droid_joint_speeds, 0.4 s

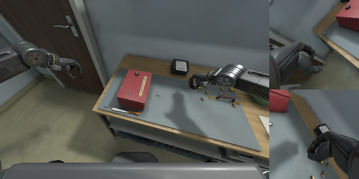R joints 102 80 -114 115 65 -45 36, 496 -342 873, 0 0 -100, 99 16 0, 19, tips 13 22 104, 20 53 105, 5 54 105, -9 35 47, -18 35 43. L joints 100 76 -99 109 83 -54 16, 521 319 944, 0 0 -100, -94 35 0, 36, tips 13 -15 104, 20 -63 106, 5 -63 105, -8 -34 55, -18 -32 50. Torso joints 648. Base. Head 0 52. Camera 128 0 1311, 61 0 -79, 0 -100 0

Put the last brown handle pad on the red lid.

[0.28, -0.29, 0.02, 0.28, 0.23, -0.20, 0.00, 0.96, 0.000, 0.000, 0.000, 0.000, 0.000, 0.000, 0.000, 0.000, 0.000, 0.000, 0.000, 0.000, 0.000, 0.000, 0.000, 0.00, 0.00, 0.00, 0.00, 0.00, 0.00, 0.00, 0.55, 0.000, 0.000, 0.000, 0.000, 0.000, 0.000, 0.000, 0.000, 0.000, 0.000, 0.000, 0.000, 0.000, 0.000, 0.000, 0.000, 0.000, 0.000, 0.000, 0.00, 0.00]
